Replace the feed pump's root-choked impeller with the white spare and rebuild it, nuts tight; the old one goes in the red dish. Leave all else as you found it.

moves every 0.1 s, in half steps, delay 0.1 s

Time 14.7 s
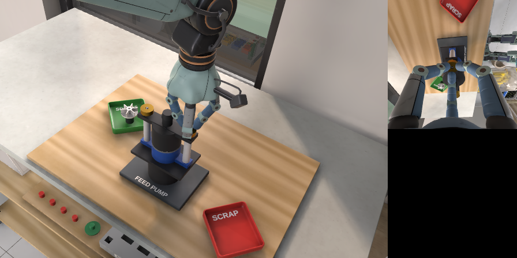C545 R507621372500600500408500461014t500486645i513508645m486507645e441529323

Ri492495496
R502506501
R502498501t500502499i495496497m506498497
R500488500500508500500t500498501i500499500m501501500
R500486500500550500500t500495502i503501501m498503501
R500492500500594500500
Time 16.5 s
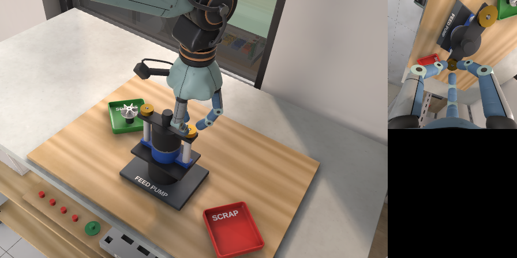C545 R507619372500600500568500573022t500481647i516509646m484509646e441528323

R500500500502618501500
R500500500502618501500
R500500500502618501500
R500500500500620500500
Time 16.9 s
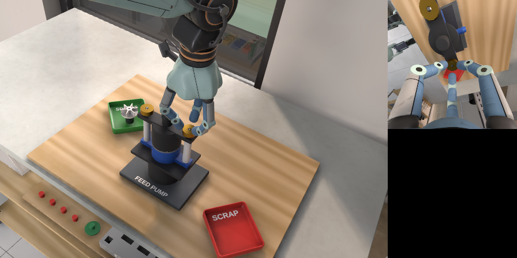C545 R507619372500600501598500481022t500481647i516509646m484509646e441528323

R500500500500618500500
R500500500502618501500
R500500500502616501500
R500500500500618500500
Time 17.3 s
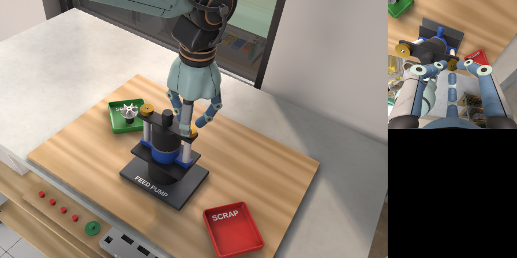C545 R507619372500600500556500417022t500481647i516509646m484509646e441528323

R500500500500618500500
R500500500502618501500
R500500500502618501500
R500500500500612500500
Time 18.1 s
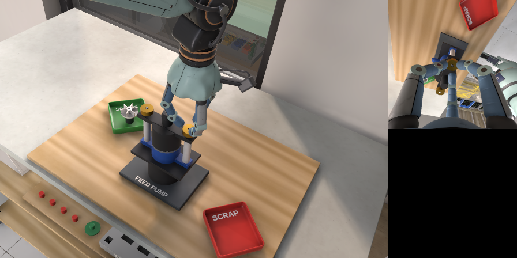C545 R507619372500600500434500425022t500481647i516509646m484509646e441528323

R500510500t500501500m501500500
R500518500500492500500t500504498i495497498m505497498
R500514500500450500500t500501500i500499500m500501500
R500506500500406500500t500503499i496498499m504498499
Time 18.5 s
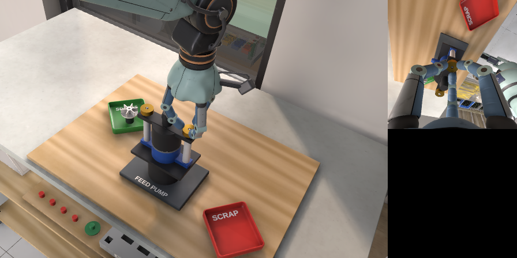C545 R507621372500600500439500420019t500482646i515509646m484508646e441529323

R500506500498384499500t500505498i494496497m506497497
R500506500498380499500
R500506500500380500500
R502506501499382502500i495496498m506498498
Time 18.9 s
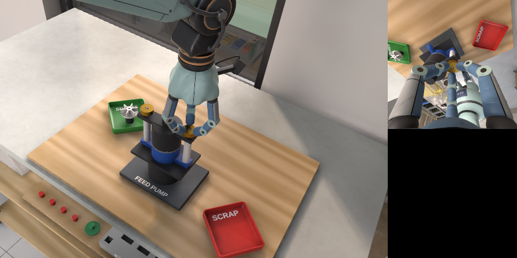C545 R507621372501600500520500402014t500486644i513509645m486506645e441529323

R500506503497380500500t500502499i494495497m507498498
R499506502498380499500t500503499i493494497m508498497
R500506500500380500500t500504498i492493496m509497496
R500506500500380500500
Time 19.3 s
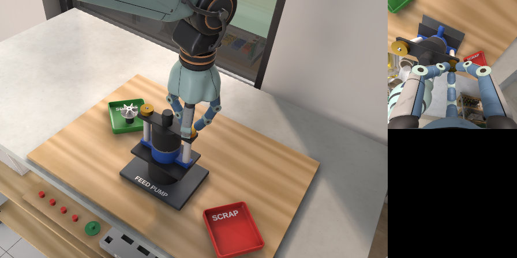C545 R507621372501600500589499455014t500486644i512509645m486506645e441529323

R499506502500380500500
R499506502498380499500
R500506500497380500500
R500506500497380500500
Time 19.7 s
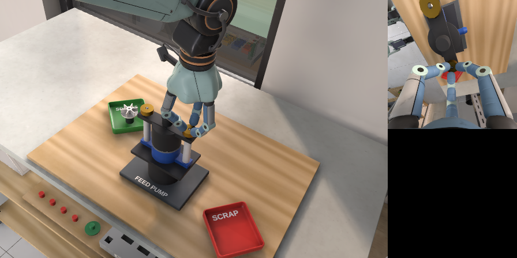C545 R507621372501600500591499541014t500486644i512509645m485506645e441529323

R498506499500380500500
R498506499500380500500
R500506500498382499500
R500506500498380499500
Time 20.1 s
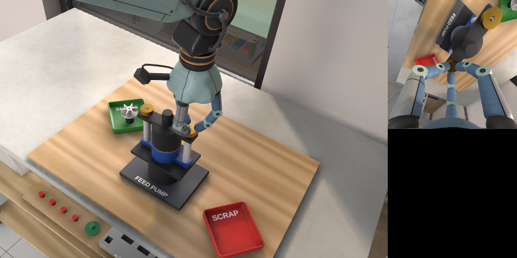C545 R507621372500600501524499597014t500486644i512509645m485505645e441529323

R501506498498380499500
R501506498498380499500
R501506498498380499500
R501506498498380499500
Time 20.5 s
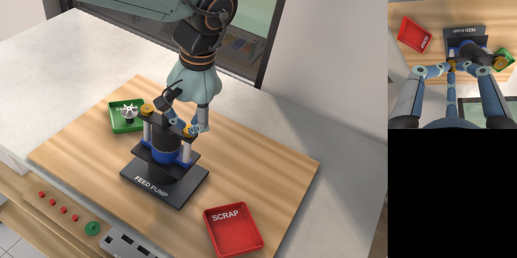C545 R507621372500600501439499579014t500486644i512509645m486505645e441529323

R501506498498380499500
R503506500498380499500
R503506500500380497500
R502506501500388497500
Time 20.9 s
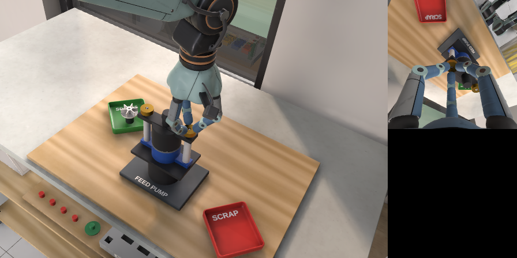C545 R507621372499600500400499502014t500486644i512509645m486505645e441529323

R502506501498432499500
R502506501500474500500
hold
hold
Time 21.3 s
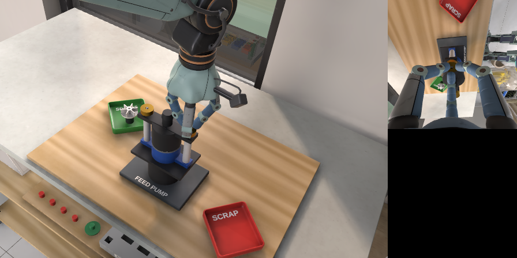C545 R507621372500600500408500461014t500486644i512509645m486505645e441529323

R502496501i493494496
R502488501500508500500t500502500i495496498m507499498
R502486501500548500500t500498501i500499500m501502500
R500492500501594498500t500493503i505502502m495504503
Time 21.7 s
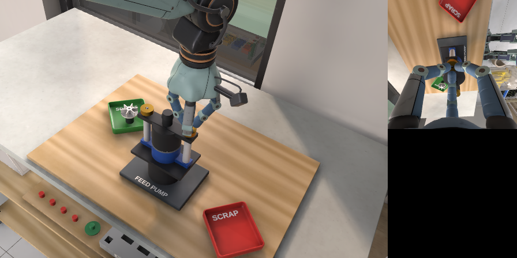C545 R507619372500600500401500485009t500486645i510506644m490506644e441529323

R500500500500614500500
R500500500502618501500m495503502
R502500501502620501500
R500500500500620500500
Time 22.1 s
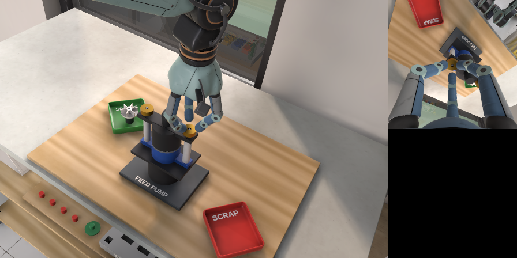C545 R507619372500600500419500559021t500481647i516509647m484509646e441528323

R500500500500618500500
R500500500502618501500
R500500500502618501500
R500500500502618501500
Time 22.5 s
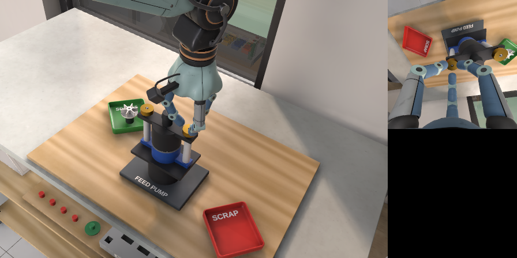C545 R507619372500600500508500600022t500481647i516509647m483509647e441528323

R500500500500618500500
R500500500500618500500
R500500500502618501500
R500500500502618501500
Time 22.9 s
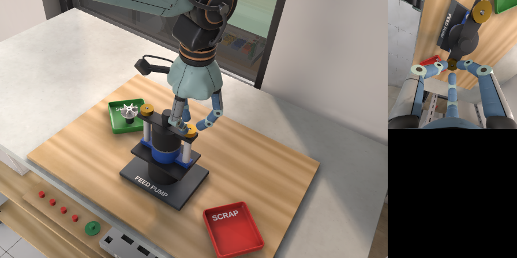C545 R507619372500600500576500565022t500481647i516509647m483509647e441528323

R500500500502618501500
R500500500502618501500
R500500500502616501500
R500500500500616500500
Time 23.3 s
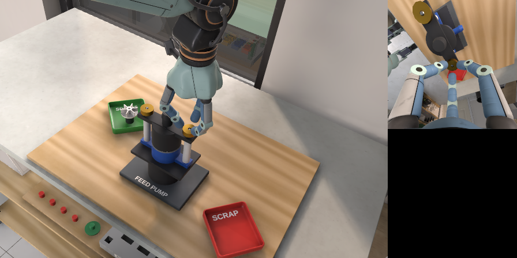C545 R507619372500600500596500470022t500481647i516509647m483509647e441528323

R500500500500620500500
R500500500502618501500
R500500500502618501500
R500500500500618500500
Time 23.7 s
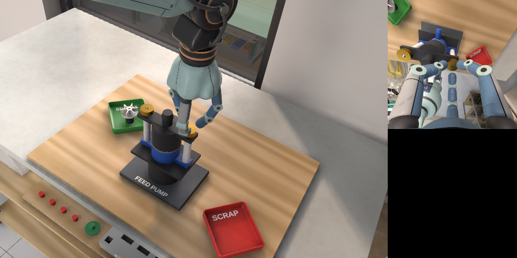C545 R507619372500600500546500411022t500481647i516509647m483509647e441528323

R500500500500618500500
R500500500502618501500
R500500500502618501500
R500500500500610500500
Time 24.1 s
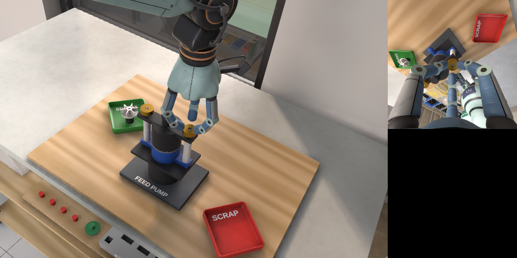C545 R507619372500600500460500408022t500481647i516509647m483509647e441528323

R500500500500568500500
R500500500500524500500
hold
hold
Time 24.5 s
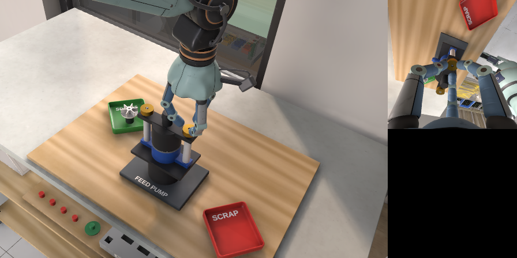C545 R507619372500600500434500425022t500481647i516509647m483509647e441528323

R500510500t500501500i499499500m501500500
R500520500500492500500t500504499i494497498m505497498
R500514500500450500500t500501500i499500500m501500500
R499506502500406500500t500503499i496497498m504498498
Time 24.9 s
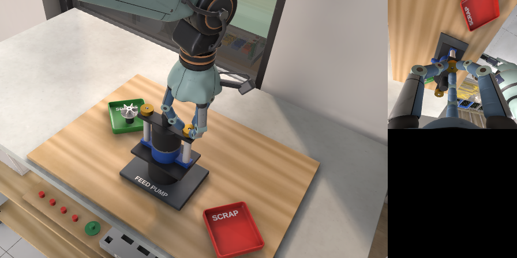C545 R507621372500600500447500415019t500483646i514509646m484508646e441529323

R499506502498384499500t500505498i494495497m507497497
R500504500498380499500
R500504500499380502500m507498498
R500506500499380502500t500503499i494495497m506497498
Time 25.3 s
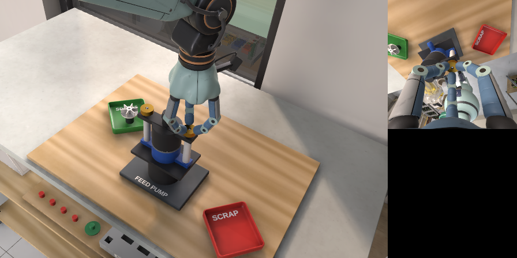C545 R507621372500600500541500409014t500486645i513508646m486507645e441529323

R500506500500380500500t500503499i493495496m507497497
R499506502500380500500t500504498i492494495m508496496
R499506502498382499500i491494495m509496496
R500506500498380499500
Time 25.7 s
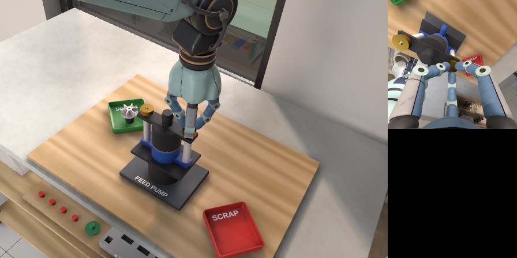C545 R507621372500600500594500465014t500486645i513508646m486507645e441529323

R500506500500380500500
R500506500500380500500
R500506500498380499500
R500506500498378499500
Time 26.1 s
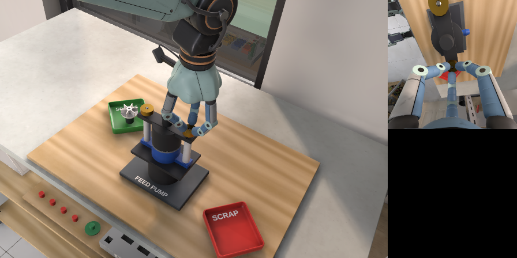C545 R507620372500600501586499551014t500486645i513508646m486507645e441529323

R500506500497380500500
R500506500497380500500
R500506500500380500500
R500506500500380500500
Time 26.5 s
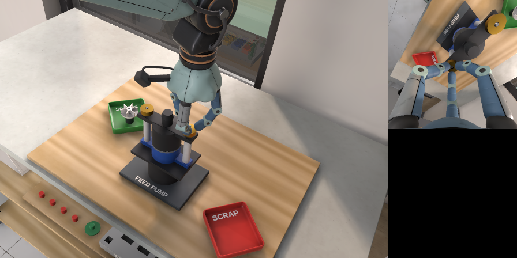C545 R507620372500600501502499600014t500486645i513508646m486507645e441529323

R500506500498380499500
R500506500498380499500
R500506500498380499500
R501506498498378499500
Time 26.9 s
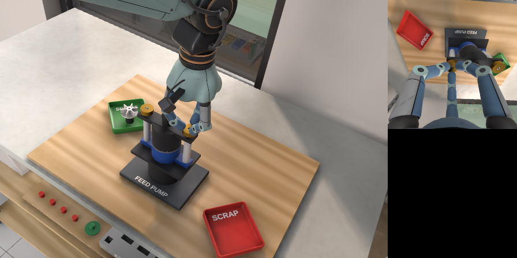C545 R507620372500600500423500564014t500486645i513508646m486507645e441529323

R501506498500380500500
R503506500500380500500
R502506501498380499500
R502506501498388499500
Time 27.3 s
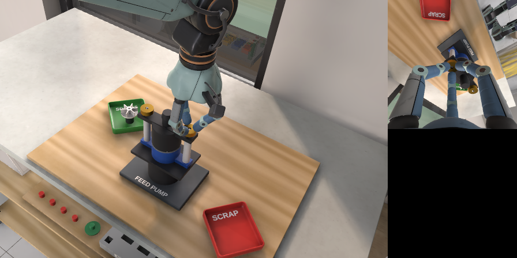C545 R507620372500600500400500491014t500486645i513508646m486507645e441529323

R502506501500430500500
R502506501500474500500
hold
hold
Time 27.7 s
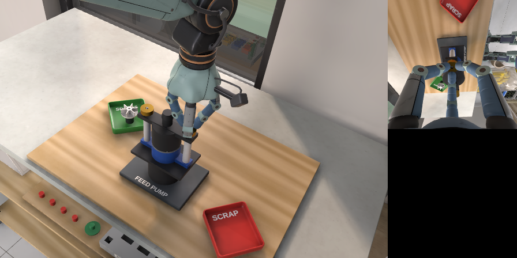C545 R507620372500600500408500460014t500486645i513508646m486507645e441529323

R502496501
R502488501500508500500t500502499i493496497m506498497
R502486501501548498500t500498501i499500500m501500500
R500490500501592498500t500494502i503502500m497502501
R500500500502612501500t500493503i507504503m493504503
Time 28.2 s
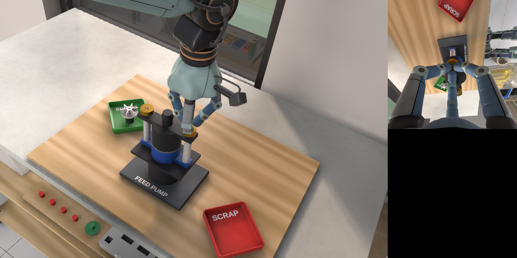C545 R507618372500600500401500484009t500486645i510506644m489506644e441528323

R500500500502618501500i505503502m495503502
R500500500500618500500
R500500500500618500500
R500500500502616501500
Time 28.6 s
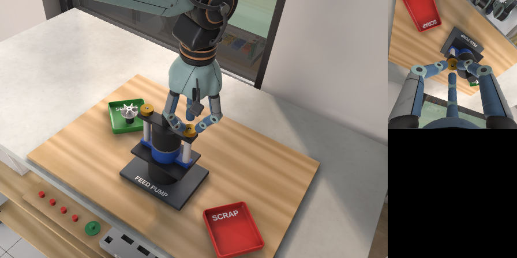C545 R507619372500600500433500575022t500481647i516509647m484509647e441528323

R500500500502616501500
R500500500500616503500
R500500500502616501500
R500500500500616500500
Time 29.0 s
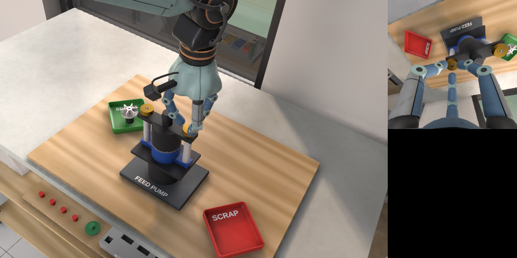C545 R507619372500600500516500599022t500481647i516509647m484509647e441528323

R500500500500616500500
R500500500502618501500
R500500500502618501500
R500500500502616501500
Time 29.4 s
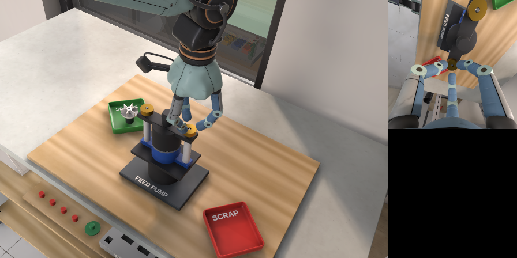C545 R507618372500600500580500560022t500481647i516509647m484509647e441528323

R500500500502616501500
R500500500500616500500
R500500500500610500500
R500500500500568500500
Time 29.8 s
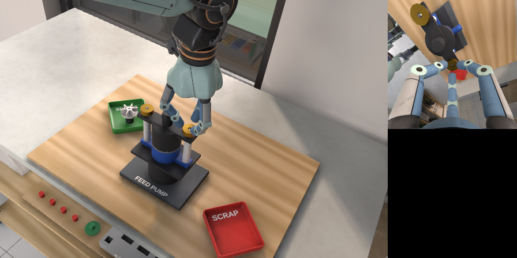C545 R507619372500600500594500467022t500481647i516509647m484509647e440528323

R500500500500522500500
hold
R500500500500500500500
hold
R500502500t500502499i499499499m501499499
R500510500t500505498i495497498m505497498
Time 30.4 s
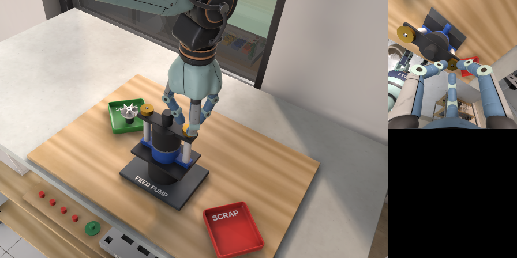C545 R507618372500600500591500458022t500481647i516509647m484509647e441528323

R500518500500492500500t500501500i499500500m501500500
R500514500500452500500t500503499i496498499m504498499
R500508500500412500500t500505498i494496497m507497497
R500508500500392500500t500508496i491494495m510496495
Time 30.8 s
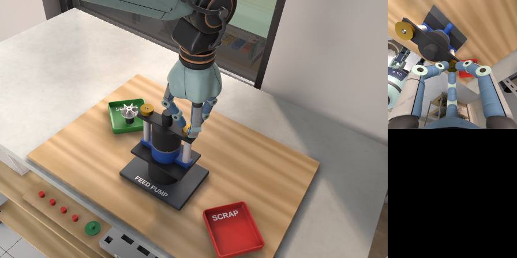C545 R507620372501600500600499491015t500485646i513509646m486506645e441529323

R500508500499388502500
R500506500497386500500t500505498m510497496
R498506499498386499500
R498506499500386500500
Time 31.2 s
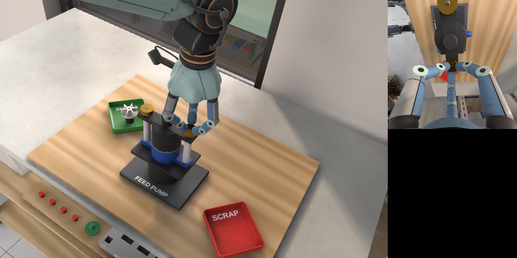C545 R507620372500600500580500560014t500486645i512509645m485505645e441529323

R500508500499386502500
R500508500497388500500
R500508500498386499500
R500508500498388499500
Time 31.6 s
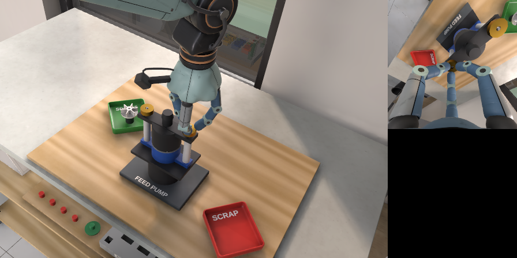C545 R507620372500600500508500600014t500486645i512509645m485505645e441529323

R501508498498386499500
R501508498497386500500
R501508498497386500500
R500508500500386500500
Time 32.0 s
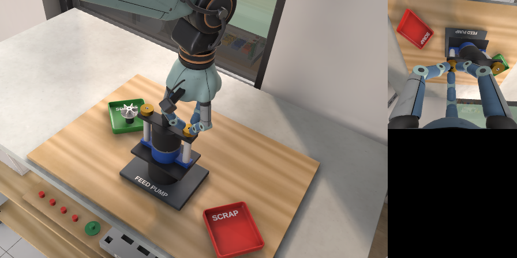C545 R507620372500600500430500571014t500486645i512509645m485505645e441529323

R500508500500396500500
R500508500498434499500
R500508500498476499500
hold
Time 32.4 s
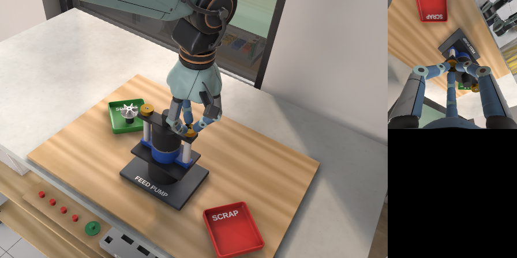C545 R507620372500600500402500519014t500486645i512509645m485505645e441529323

Rt500504498i493494496m509498496
R502508501499500502500
Rt500501499i497496498m505500498
Rt500494501i504500500m499504500
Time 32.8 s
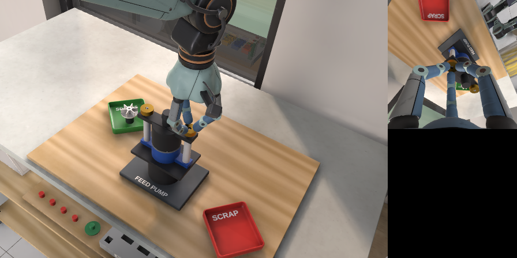C545 R507620372500600500402500518014t500486645i512509645m485505645e441529323

Rt500490501i508503501m494507501
R501506498t500489502i509504502m493507502
Rt500489503i509505503m493505502
R500504500t500496501i505502501m497502501
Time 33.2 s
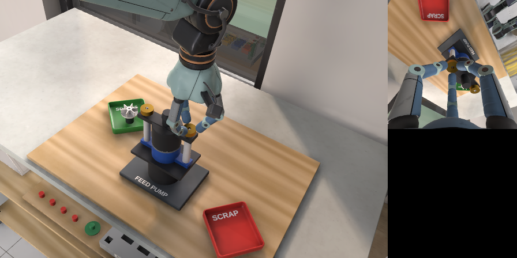C545 R507621372500600500402500518029t500477646i519511646m481511646e441529323

R500506500t500499500i501500500
R500510500t500501500
Rt500501500
Rt500501500
